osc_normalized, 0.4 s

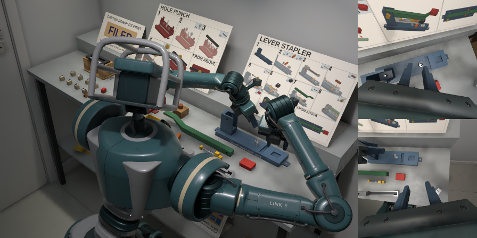R 382 -254 187, 41 12 -91, 28 -96 0, 40. L 516 -84 123, 41 -23 -88, -48 -88 0, 27. Base. Camera -554 -658 966, 61 54 -58, 66 -75 1

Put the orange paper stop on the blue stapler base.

[-0.015, 0.299, -0.081, 0.000, 0.000, 0.000, 0.27, -0.138, 0.497, 0.183, 0.000, 0.015, 0.172, 0.45, 0.000, 0.000, 0.000]
